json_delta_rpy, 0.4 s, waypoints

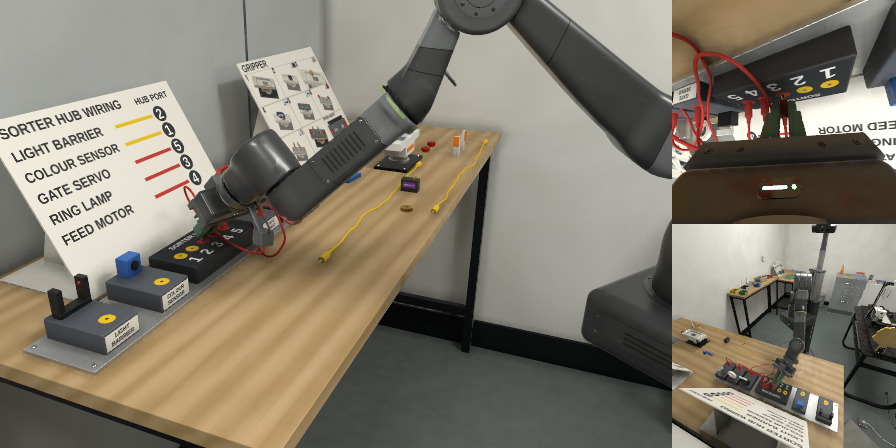R 616 550 66, 71 19 -68, -26 97 0, 11. Base. Camera -293 855 465, 78 -49 -39, -53 -85 0

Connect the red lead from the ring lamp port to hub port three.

{"arm": {"position": {"x": -0.4, "y": 0.0, "z": -15.5}, "rotation": {"roll": -0.1, "pitch": 0.1, "yaw": 0.0}, "grip": 0.00}, "base": {"forward": 0.1, "left": 0.1, "turn_left": 0.0}}
